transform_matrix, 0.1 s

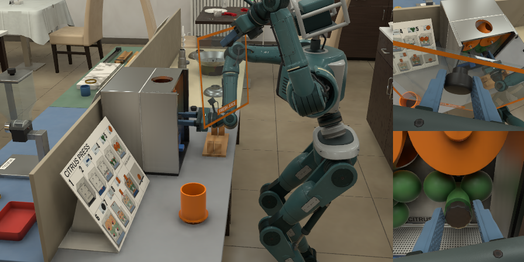R 558 55 911, 100 0 0, 0 -97 23, 42. L 343 388 1325, 66 -36 -67, -48 -88 -1, 35. Base. Camera 253 1855 1685, 12 -90 -41, -99 -13 -1
right matrix: -0.001 0.000 1.000 0.558 0.228 -0.974 0.000 0.055 0.974 0.228 0.001 0.911; gripper: 0.042
left matrix: 0.580 -0.484 0.655 0.343 -0.327 -0.875 -0.357 0.388 0.746 -0.007 -0.666 1.325; gripper: 0.035
base: 0.000 0.000 0.000

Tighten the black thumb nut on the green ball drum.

right matrix: -0.002 -0.001 1.000 0.558 0.659 -0.752 0.000 0.055 0.752 0.659 0.002 0.911
left matrix: 0.578 -0.484 0.658 0.342 -0.325 -0.875 -0.358 0.387 0.749 -0.007 -0.663 1.326; gripper: 0.000
